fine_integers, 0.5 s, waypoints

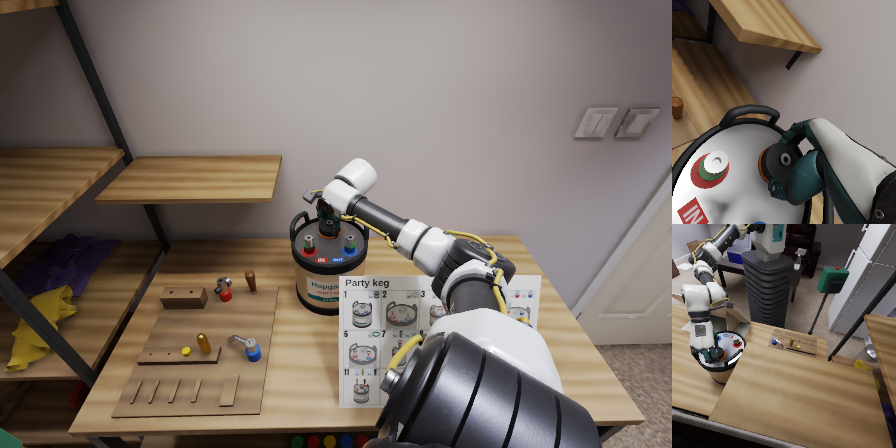R 443 -650 215, 0 1 -100, 86 -51 -1, 52, tips 14 16 124, 24 83 125, 6 82 125, -10 41 58, -21 40 52. Base. Head -56 38. Camera 41 -80 772, 44 -65 -62, -83 -56 0
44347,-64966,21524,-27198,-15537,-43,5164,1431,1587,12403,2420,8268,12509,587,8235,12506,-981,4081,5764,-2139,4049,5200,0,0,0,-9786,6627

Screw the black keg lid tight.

44338,-64932,21504,-31336,685,-24,3654,1648,2394,12302,2325,7602,12454,593,7619,12426,-986,4147,5692,-2114,4094,5152,-5,10,-3,-9779,6627
